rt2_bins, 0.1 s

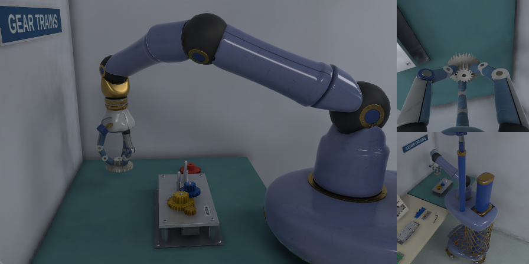R 634 -122 88, 0 -1 -100, 86 -52 0, 29, tips 0 -20 145, 21 12 146, -21 11 146. Base. Camera 256 740 478, 17 -93 -32, -98 -18 2

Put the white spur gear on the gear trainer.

0 117 132 132 128 128 133 230 128 128 128 128 128 128 128 128 128 128 128 128
